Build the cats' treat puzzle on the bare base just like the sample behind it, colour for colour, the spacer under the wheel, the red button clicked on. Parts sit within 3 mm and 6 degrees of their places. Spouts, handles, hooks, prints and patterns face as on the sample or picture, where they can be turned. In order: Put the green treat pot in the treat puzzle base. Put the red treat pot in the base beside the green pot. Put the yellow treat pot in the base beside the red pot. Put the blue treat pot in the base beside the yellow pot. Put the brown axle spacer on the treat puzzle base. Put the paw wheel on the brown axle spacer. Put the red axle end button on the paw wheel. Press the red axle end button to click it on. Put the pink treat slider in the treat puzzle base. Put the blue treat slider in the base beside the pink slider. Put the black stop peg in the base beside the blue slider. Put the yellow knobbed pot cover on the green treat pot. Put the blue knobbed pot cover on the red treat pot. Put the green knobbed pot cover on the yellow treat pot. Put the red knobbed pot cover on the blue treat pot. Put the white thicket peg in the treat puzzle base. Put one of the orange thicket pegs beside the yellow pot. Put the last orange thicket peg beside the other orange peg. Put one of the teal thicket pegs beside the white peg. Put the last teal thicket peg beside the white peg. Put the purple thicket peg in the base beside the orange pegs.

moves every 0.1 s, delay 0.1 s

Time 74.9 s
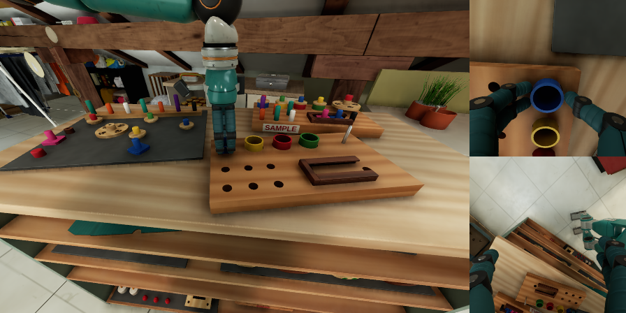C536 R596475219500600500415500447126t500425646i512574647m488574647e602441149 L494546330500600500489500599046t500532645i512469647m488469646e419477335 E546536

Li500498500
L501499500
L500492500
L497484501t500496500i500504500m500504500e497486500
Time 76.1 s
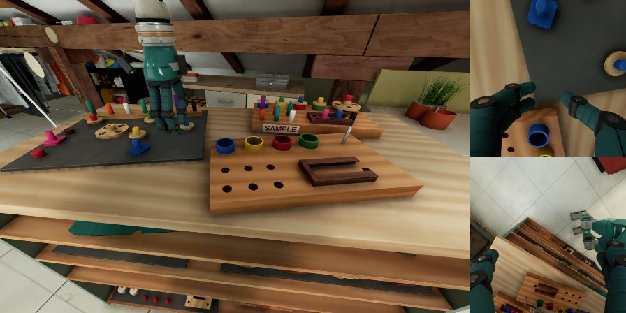C536 R596475219499600500415500447126t500425646i512574647m488574647e602441149 L461539338501600500518500598031t500524645i512476646m488476646e397445320 E546536

L447502514499514501500t500499500i500501500m500501500
L447501514499514501500t500495499i500504499m500504499
L447501514500514500500t500500501i500500501m500500501
L447502514500513500500t500495499i500503500m500503500
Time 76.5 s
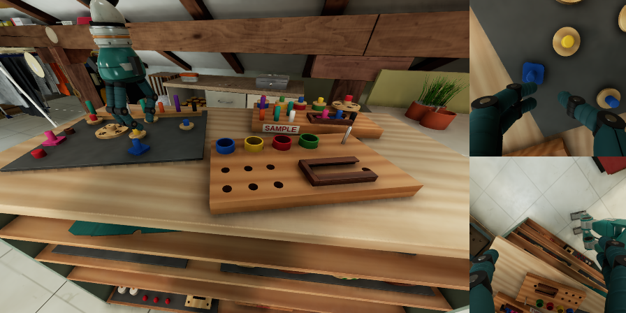C536 R596475219499600500415500447126t500425646i512574647m488574647e602441149 L438540344501600500538500593024t500520645i512479646m488479646e395429311 E546536

L446502514500514500500t500502501i500499501m500499501
L446502514500514500500
L447501514500514501500
L447501514500514501500
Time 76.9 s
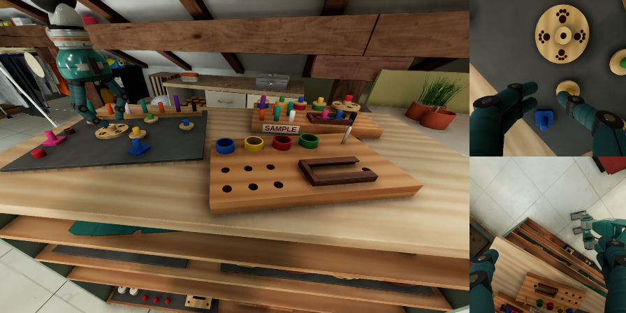C536 R596475219499600500415500447126t500425646i512574647m488574647e602441149 L414541351501600499555500583026t500522645i512479647m488478647e394424306 E546536

L447502514500514500500t500501500
L448502514500514500500
L450503513500516501500
L454503512500516501500
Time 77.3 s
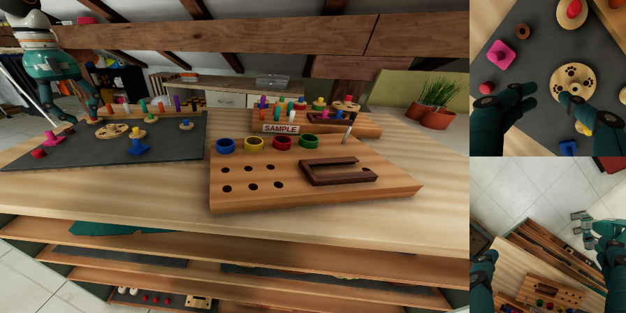C536 R596475219499600500415500447126t500425646i512574647m488574647e602441149 L392541357501600499572500569027t500523646i512479647m488478647e391427305 E546536

L460505510500513500500
L466509508500508500500
L475513506500504501500
L486514504
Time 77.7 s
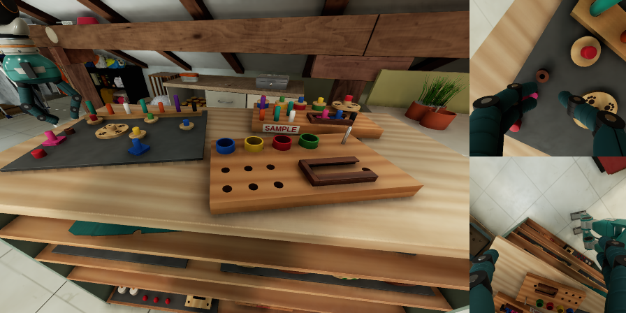C536 R596475219499600500415500447126t500425646i512574647m488574647e602441149 L377545361501600499581500559027t500523646i512479647m488478647e390434309 E546536

L494509502
hold
hold
hold
L500506501
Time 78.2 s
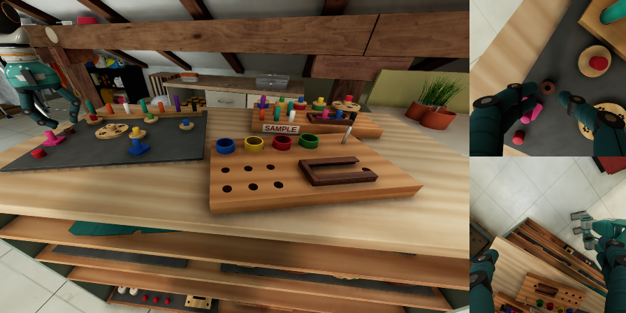C536 R596475219500600500415500447126t500425646i512574647m488574647e602441149 L375547361500600499581500559027t500523646i512479647m488478647e390435310 E546536

L500512502t500496500i500505500m500504500
L500514502t500495500m500505500
L500511501t500495500i500506500m500505500
L500506500t500495500i500506500m500505500
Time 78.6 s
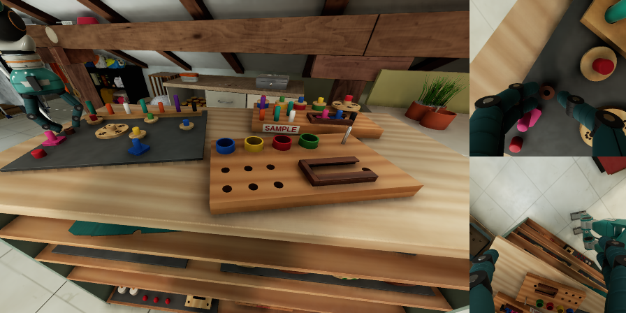C536 R596475219500600500415500447126t500425646i512574647m488574647e602441149 L375552362500600499581500559020t500519646i512482647m488482647e390439312 E546536

Lt500495500i500506500m500505500
Lt500495500i500506500m500505500
L501499500t500500499i500501500m500506500
L502493500t500496498i500503498m500503498
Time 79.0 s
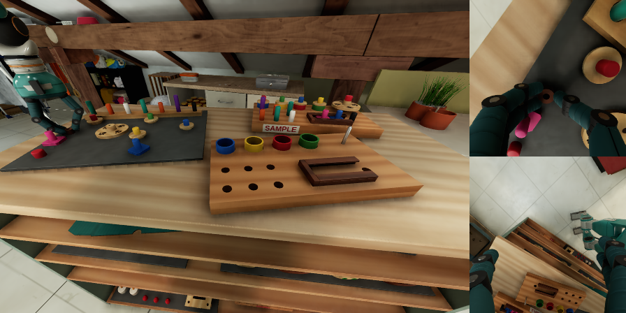C536 R596475219500600500415500447126t500425646i512574647m488574647e602441149 L375553362500600499581500559013t500516646i512486648m488485647e390439313 E546536

L507485500t500492497i500506497m500505498
L522482498500499499500t500491497m500503498
L537483495500496499500m500504498
L546488494500493500500
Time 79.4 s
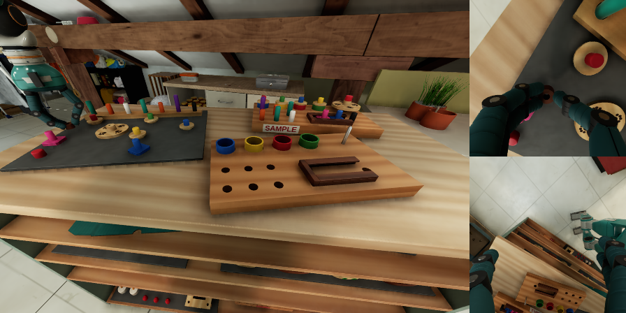C536 R596475219500600500415500447126t500425646i512574647m488574647e602441149 L382547361501600499580500560012t500515645i512487647m488486647e390433309 E546536

L550492493500490500500m500505498e502491495
L554495493500490500500e502495498
L554495493500491500500e503498501
L553495493499491500500
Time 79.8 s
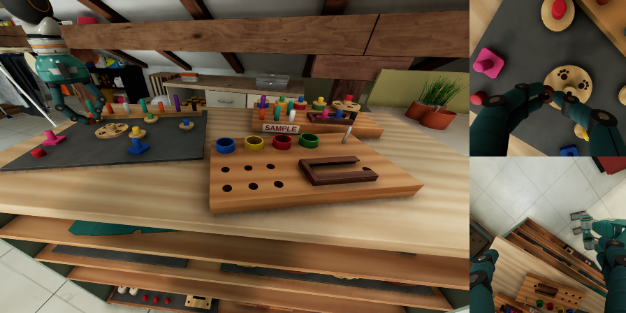C536 R596475219500600500415500447126t500425646i512574647m488574647e602441149 L404543358500600500571500570012t500515645i512487647m488486646e391430308 E546536

L555495493500491500500i500506498
L555495492500491500500t500492497m500506498
L554496492500491499500
L553496493500491499500
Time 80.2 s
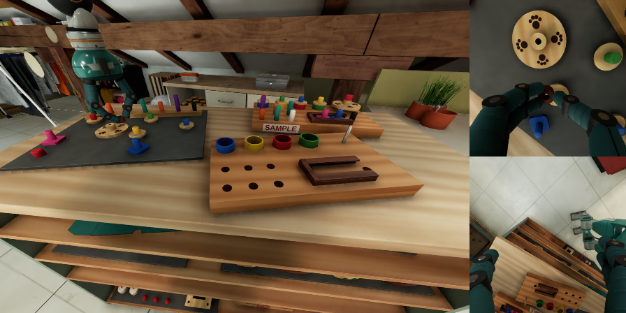C536 R596475219500600500415500447126t500425646i512574647m488574647e602441149 L428541355500600499561501579011t500515645i512487647m488486646e393432311 E546536

L554495493500491499500
L554495493500491500500
L554496493499491500500
L554496494500491500500
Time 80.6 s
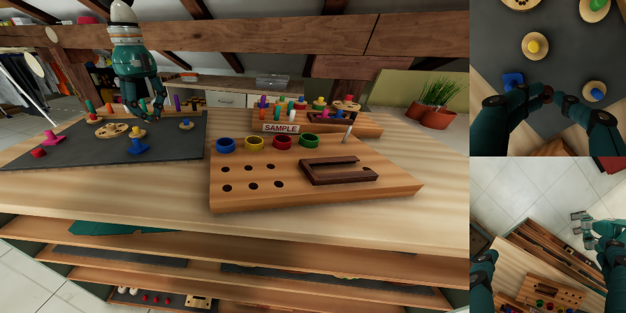C536 R596475219500600500415500447126t500425646i512574647m488574647e602441149 L452538351500600499551501586011t500515645i512487647m488486646e397443320 E546536

L553495494500491500500
Re500501500 L554495493500491499500e526532524
L554495493500491499500e532529523
L554495493500491500500
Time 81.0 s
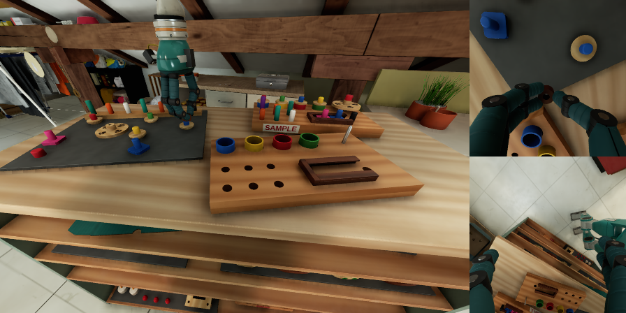C536 R596475219500600500415500447126t500425646i512574647m488574647e602442149 L476536348500600499539501592011t500515645i512487647m488486646e408457330 E546536

L554497493500491500500
L554495493500491500500
L553495493500491500500
L554495493501492499500
